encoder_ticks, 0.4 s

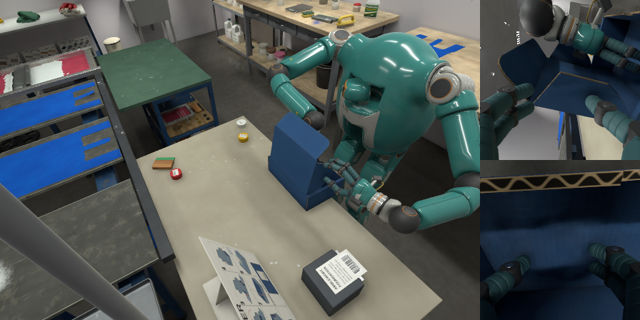R joints 92 25 -79 91 68 -81 -1, 473 47 22, 25 2 -97, 2 100 3, 67, tips 0 -43 145, 12 40 147, -12 42 147. L joints 34 52 -8 85 140 -71 -75, 498 213 188, 15 -99 0, -5 -1 -100, 59, tips 0 38 145, 12 -38 147, -12 -38 146. Torso joints 470. Base. Camera 979 591 817, -31 -65 -69, -86 50 -9
3092,2338,1149,3089,2821,1129,2033,67,0,-43,145,12,40,147,-12,42,147,2435,2644,1958,3012,3638,1241,1199,59,0,38,145,12,-38,147,-12,-38,146,470,0,0,2048

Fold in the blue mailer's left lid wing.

3093,2316,1130,3064,2814,1119,2033,75,0,-43,145,12,56,149,-12,42,147,2445,2587,1964,3057,3566,1277,1081,60,0,39,145,12,-38,147,-12,-38,146,469,0,0,2048
